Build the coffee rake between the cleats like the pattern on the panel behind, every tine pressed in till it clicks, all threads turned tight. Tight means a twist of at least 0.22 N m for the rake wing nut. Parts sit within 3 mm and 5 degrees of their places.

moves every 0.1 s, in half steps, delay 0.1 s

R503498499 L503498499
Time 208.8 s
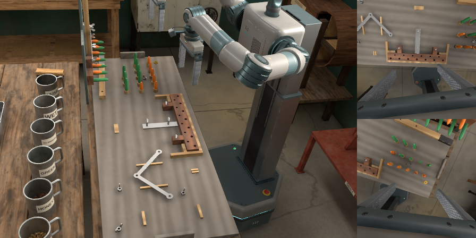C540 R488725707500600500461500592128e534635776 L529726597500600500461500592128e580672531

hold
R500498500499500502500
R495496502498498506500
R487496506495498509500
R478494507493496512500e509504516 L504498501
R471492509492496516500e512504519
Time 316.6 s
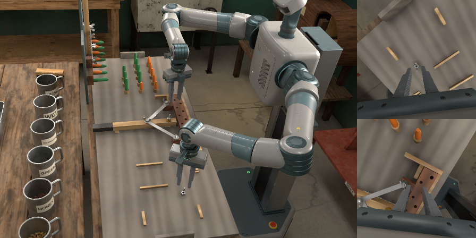C540 R519783626500600501584500554036e509712710 L530780493500600500404500527030e606696457

R465498466498474500500
R453498480498472500500
R453498500498472500500
R455500525500472502500
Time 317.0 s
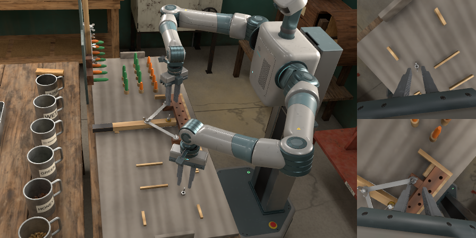C540 R513783622501600500574499567036e508711706 L530780493500600500404500527030e606697457

R454498543500474502500
R457498549500474502500
R463498548500474502500
R489500553500474500500
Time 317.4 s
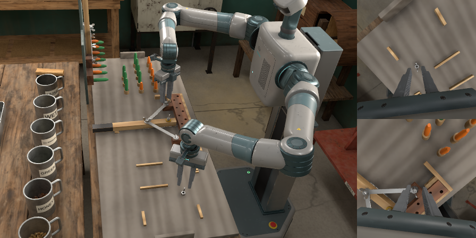C540 R506783628500600500563500578036e510711713 L530780493500600500404500526030e606697457

R517500556500474500500
R533498544500472500500
R538498525500472500500
R543498499500472500500
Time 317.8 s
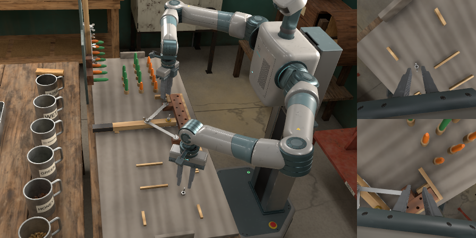C540 R509783635500600500549500587036e513711720 L530780493500600500404500526030e606697457

R545500484500474500500
R538500482
R524500490
hold
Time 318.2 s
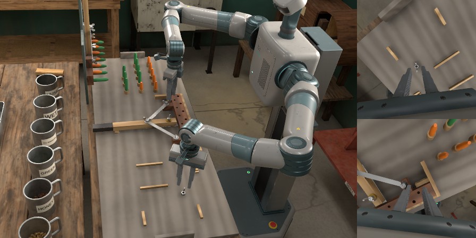C540 R515783633499600500539500592036e512711718 L530780493500600500404500527030e606697457

hold
hold
hold
hold
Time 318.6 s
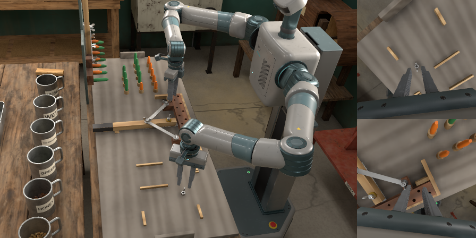C540 R515783633500600500539500592036e512711718 L530780493500600500404500527030e606697457

R513498496500490500500
R520498487500480500500
R512498468500474500500
R492498450500474500500e479492444
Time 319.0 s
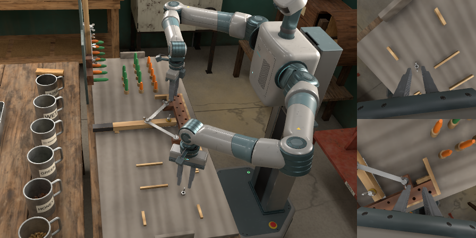C540 R517783631500600500531500595036e511711715 L530780493500600500404500527030e606697457

R476498453500474500500e482494450
R467498470500472500500e489496468
R453498492500472500500e497498493
R440498508498472502500e503494509
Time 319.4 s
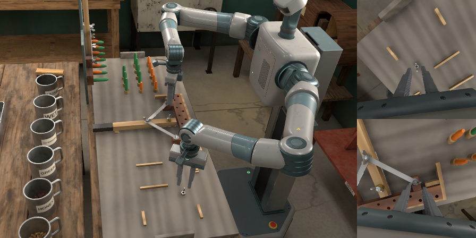C540 R512783625500600501515499599036e509710709 L530780493500600500404500527030e606697457

R437498513498474502500e504496513
R442498516498474502500
R464500534500474500500
R483500554500474502500
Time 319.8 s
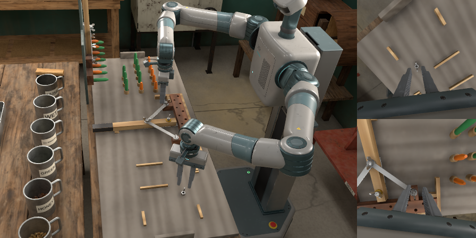C540 R502783627500600500499500600036e510709712 L530780493500600500404500527030e606697457

R501498555500474502500
R515498543500472502500
R536498527500472500500
R550498515502472500500
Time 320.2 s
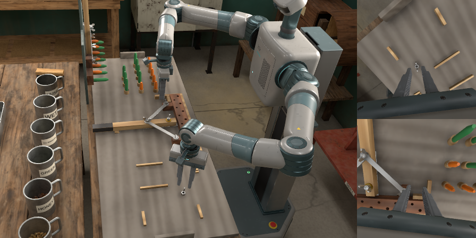C540 R503783634500600499483501599036e513709719 L530780493500600500404500527030e606697457

R555498510502474500500
R550498505502472500500
R538498480500472500500
R526500456500472498500
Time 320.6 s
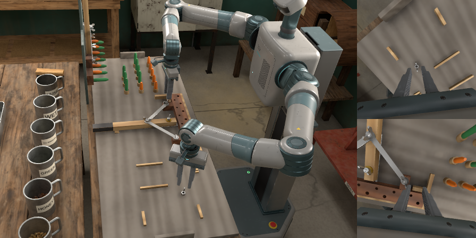C540 R511783635499600500468500595036e513709719 L530780493500600500404500527030e606697457

R509500447500474498500
R492500454500474498500
R468498464498472500500
R449498469498472500500e489490470
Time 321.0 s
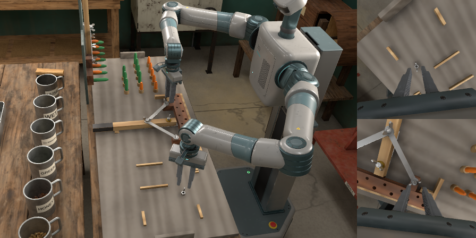C540 R511783627500600501453500588036e510710711 L530780493500600500404500527030e606697457

R444498472498472502500e491492472
R450498475500476502500
R470498485500482502500
hold
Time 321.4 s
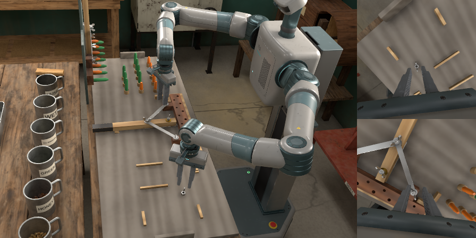C540 R502783622500600500441500580036e508709706 L530780493500600500404500526030e606696457

hold
hold
hold
hold
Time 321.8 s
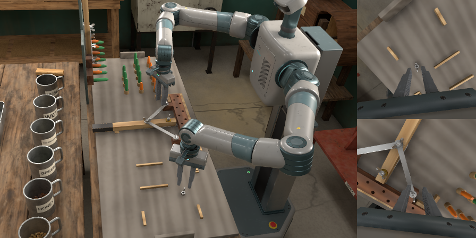C540 R502783622500600500439500579036e508709706 L530780493500600500404500526030e606696457

hold
hold
R499500504
R499500506
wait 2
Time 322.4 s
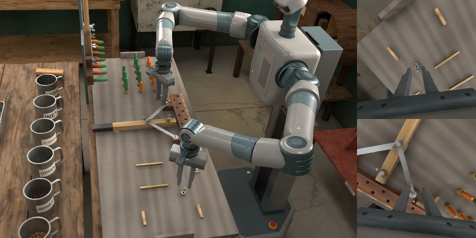C540 R502783622500600500439500580036e508709707 L530780493500600500404500526030e606696457

hold
hold
R519502509500486500508
R534504514500470500500
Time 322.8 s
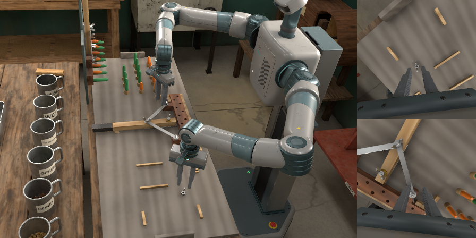C540 R502783622500600499438500579038e508709707 L530780493500600500404500526030e606696457

R540508515500458500500
R535510510500454500500
R523514506500452500500
R511514504500456500500
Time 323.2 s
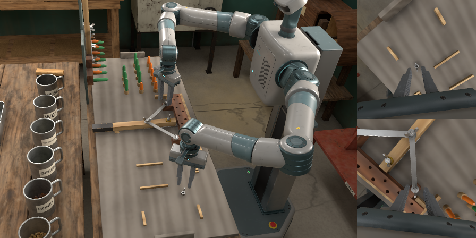C540 R508785624500600499421500561044e509710709 L530780493500600500404500527030e606696457

R506510503500468500500
hold
hold
R502500502500500500460
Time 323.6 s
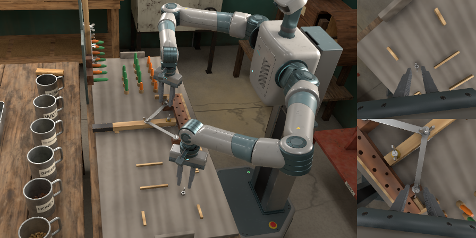C540 R508786624500600500413500549044e509710709 L530780493500600500404500526030e606696457

R502498502500500500460
R502498502500500500473
R500498502
R500498502500508500500
R500498502500544500500
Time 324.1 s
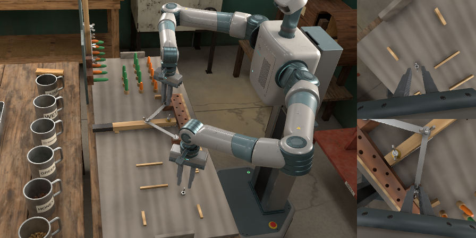C540 R508786624500600500413500549015e509710709 L530780493500600500404500526030e606696457

R500498502500586500500
R500498502500618500500e500506500
R500498502500632500500
R500498502500636500500
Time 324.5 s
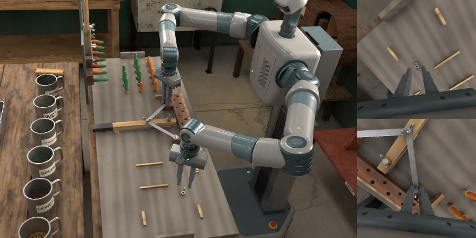C540 R508786624500600500445500584015e509712709 L530780493500600500404500527030e606696457

R500498502500636500500
R500498502500636500500
R500498502500636500500e500512498
R500498502500636500500
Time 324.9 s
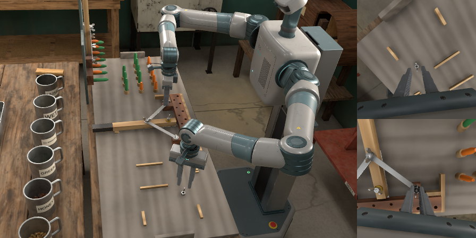C540 R508786624500600500521500598015e509714709 L530780493500600500404500527030e606696457

R500498502500636500500
R500498502500636500500
R500498502500636500500e500510498
R502498502500636500500
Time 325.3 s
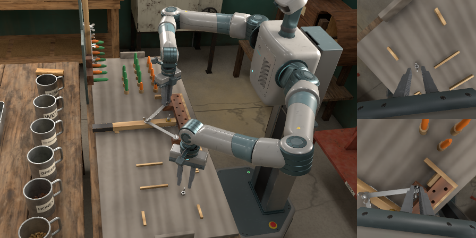C540 R508786624500600500584500554015e509716709 L530780493500600500404500527030e606696457

R502498500500630502500
R500498500500592502500
R500498500500550502500
hold
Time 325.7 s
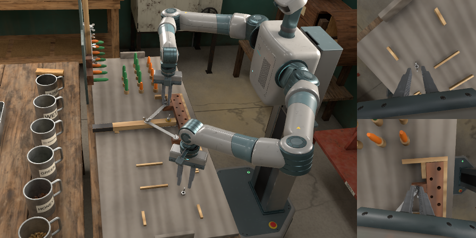C540 R508786624500600500600500492014e510717709 L530780493500600500404500527030e606696457

hold
hold
L501522504
L503546507
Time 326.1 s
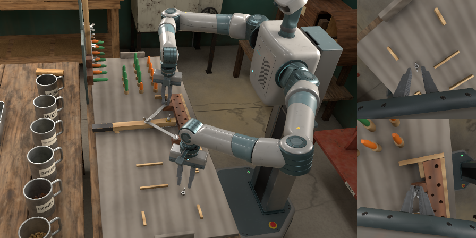C540 R508786624500600500599500488014e510717709 L530780493500600500404500527030e606696457

L503560507
R500498500500504500500 L503556505
L502548502
L502542502
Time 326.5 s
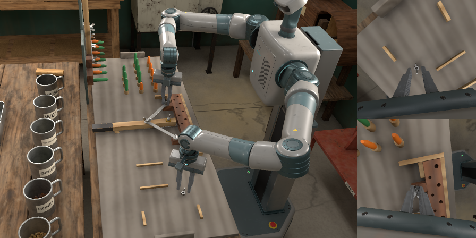C540 R508786624500600501599500488014e509717709 L530790494500600500404500526030e604700458

L502528502
hold
hold
R500498500500504502520 L502498502500500502470
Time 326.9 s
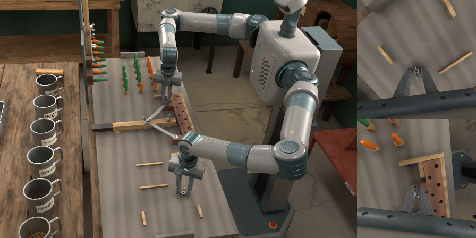C540 R508786624501600501599499488014e509717709 L530794494500600500404500526030e603702458

hold
hold
L502498502500500500500
hold
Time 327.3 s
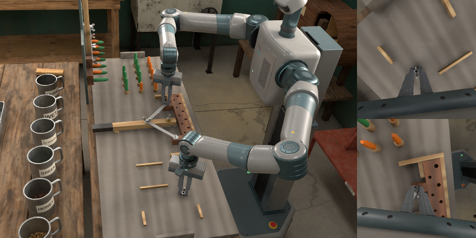C540 R508786624500600501599500487014e509717709 L530794494499600500404499527015e604702458

hold
hold
hold
hold
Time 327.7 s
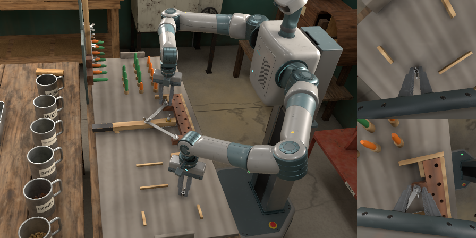C540 R508786624500600501599500486034e509717708 L530794494500600500404500527015e604702458

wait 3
R502492502 L502490502
R501456504500498500500 L501456504
R501420506500496500500 L500420512e500466502
R498406514500482500500 L495412540
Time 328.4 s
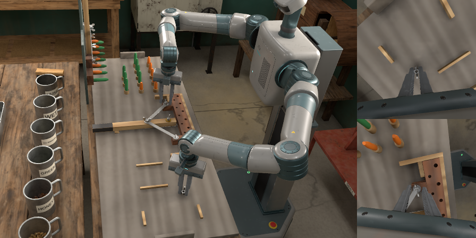C540 R508781624500600501599500487034e509714709 L530789494499600500404499527015e604700457

R496422526500464500500 L492430572
R487456542500440500500e512472539 L486460603
R478486555500420500497e517484552 L481478623
R477506563500408498500 L481490633
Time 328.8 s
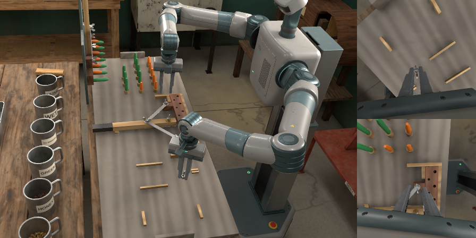C540 R506771629499600500599501516031e511708714 L528780508499600500404500526015e596694461

R477514565500402500500 L483494635
R477510565500400500500 L483492633e401490556
R478510565500398500500 L481490633e400486562
R478512565500398500500 L481490635e399484570
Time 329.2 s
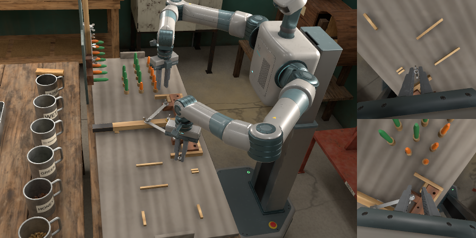C540 R501773640500600500574500568031e515708724 L524779531500600500404500526015e580693469

R478514565500398500500 L481492635
R477514565500400500500 L481492635
R477512565500400500500 L482492625
R477512565500400500500 L488494589
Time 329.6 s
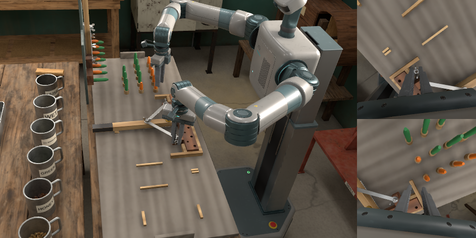C540 R497776651500600500523500597031e520710733 L520778553500600500404500527015e563691483

R479510561500404502500 L496496546
R487506542502432502500 L502498513
R495502519502464502500
R502500502502488500500
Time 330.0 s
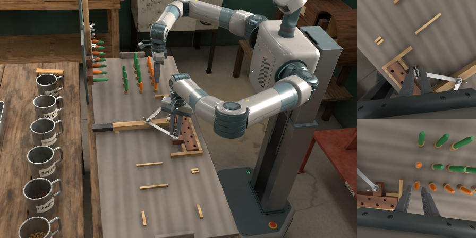C540 R494777660500600500480500598031e524710739 L520778560500600500404500526015e560691486

hold
R502498498
hold
hold
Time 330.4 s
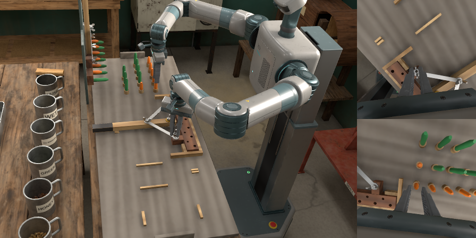C540 R494778660500600500479500598031e524710739 L520778559500600500404500527015e560691486

hold
R505496497
hold
hold
R502498498
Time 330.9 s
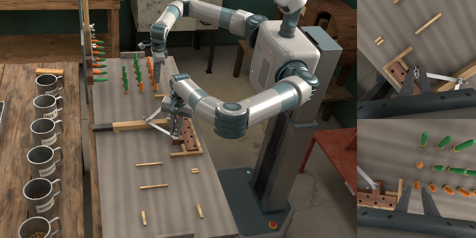C540 R494777659500600500479500598031e524710739 L520778559500600500404500527015e560691486

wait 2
R502498498 L509512520
L514524539
L513532541
L508528526e480512521
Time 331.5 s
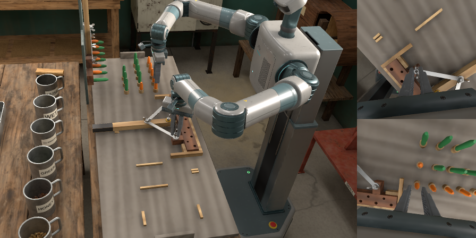C540 R494777659500600500479500598031e524710739 L521781564500600500404500527015e557693489

L505524509
L504520501502508500500
L504512499500546500500
L502506498500590500500
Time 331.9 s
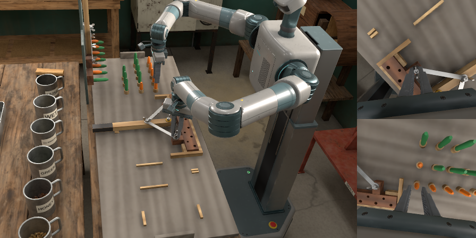C540 R494777659500600500479500598031e524710739 L521785565500600500406500533015e556695490

L502502498500622500500
L502500498500636500500e500500500
Re497496495 L502500498500640500500
L502500498500640500500
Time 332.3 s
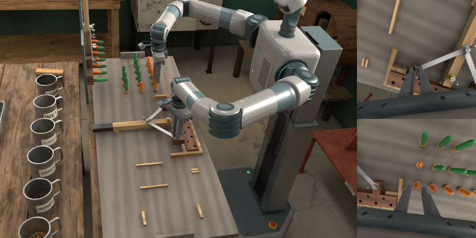C540 R494777659500600500479500598031e524710739 L521785565500600500453500588015e556695490

L502500498500640500500
L502500498500632500500e497498504
L502500498500594500500
L502500498500550500500
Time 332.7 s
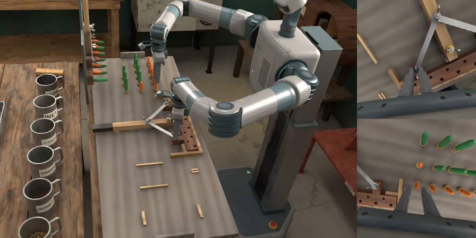C540 R494777659500600500479500598031e524709739 L521785565500600500526500597015e555694491

hold
hold
hold
L502500498500500500521
hold
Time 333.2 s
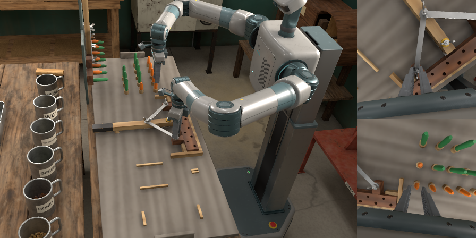C540 R494777659500600500479500598031e524709739 L521785565500600500533500594015e555694491

hold
hold
L504496501
L510488500
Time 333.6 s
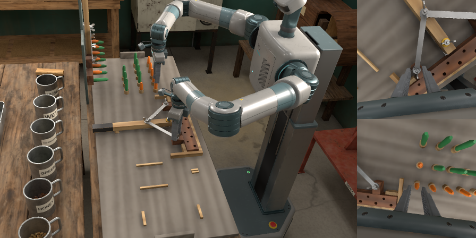C540 R494777659500600500479500598031e524709739 L521785565500600500533500594036e555694491

L514480500
L499482508502490500500
L477488514502480500500
L460496517500472500500
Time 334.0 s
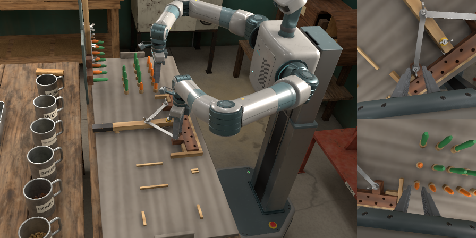C540 R495777659500600500479500598031e524709739 L521783566500600501528499596036e555693491

L458498521500470500500
L473498538500470500500
L491498553500470500500
L509498550500470502500
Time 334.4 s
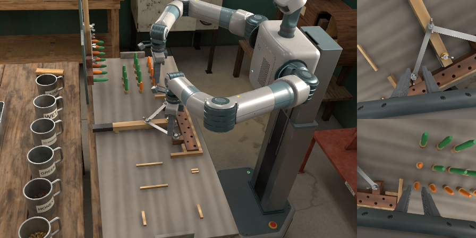C540 R494777659500600500479500598031e524709739 L515783572501600500511500599036e550693497

L520498534500470502500
L538498515500468502500
L550498503500468500500
L555498499502468498500
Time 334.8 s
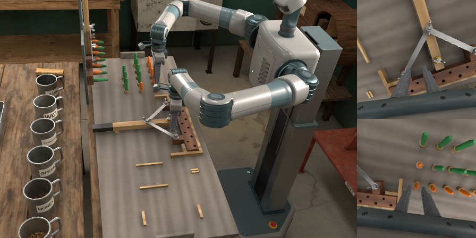C540 R494777659500600500479500598031e524709739 L520782576499600500493500600036e549693499

L549498496502470498500e511496486
L535500474500470500500
L521500451500470500500
L503500446500468500500
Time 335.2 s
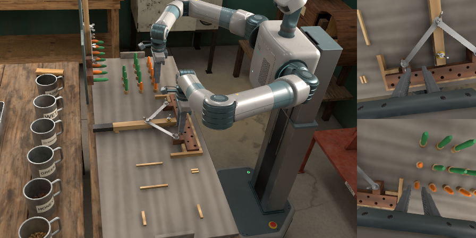C540 R494777659500600500479500598031e524709739 L526783573499600500475500597035e552692495

L486498453500468498500
L463498465500468500500
L446498472500470500500
L442498474500470500500
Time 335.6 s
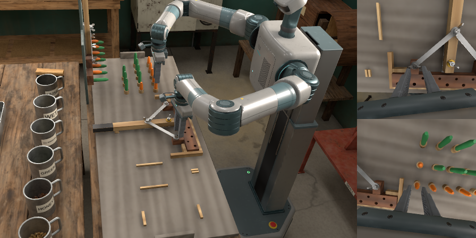C540 R495777659500600500479500598031e524709739 L522783566500600501457500590036e555693491

L447498479500470500500
L455498504500470500500
L458498531500470502500e466498545
L474498542500470502500
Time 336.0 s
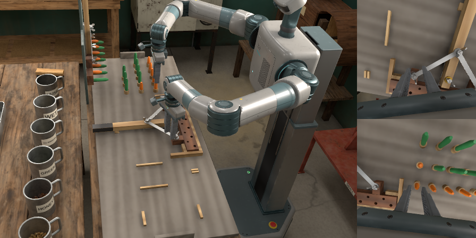C540 R494777659500600500479500598031e524709739 L513783566501600501442500581036e553694494

L491498541500468502500
L518498538500468502500
L536498537500470500500
L541498534500470500500
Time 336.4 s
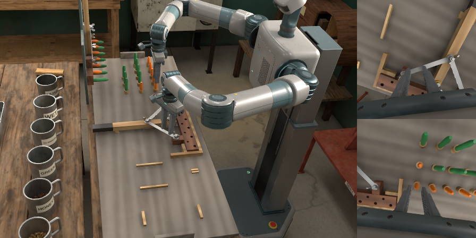C540 R494777659500600500479500598031e524709739 L513783572500600500428500569036e549693499

L540498527502470500500
L542498501500468500500
L547498476500468500500
L538500458500468500500
